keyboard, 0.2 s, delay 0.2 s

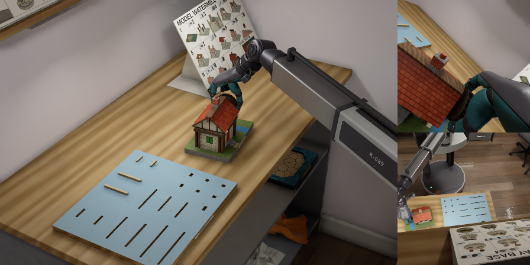R 68 1000 1648, 1 100 1, -90 0 43, 66, tips 16 3 123, 24 84 123, 7 85 123, -8 29 65, -17 31 57. Base. Camera 1954, -1 56 83, 100 2 0

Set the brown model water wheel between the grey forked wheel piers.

> f4 x15
